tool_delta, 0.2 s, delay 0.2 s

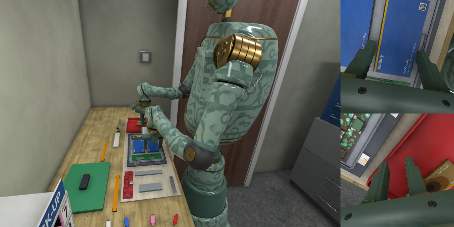R -120 493 946, 1 100 0, -87 1 49, 24. L -56 516 761, -5 95 31, 98 -1 19, 62. Base. Camera 549, 3 40 92, 100 -6 0

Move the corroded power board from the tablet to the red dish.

R555464505500500429500 L498500509501499500500 B500500500
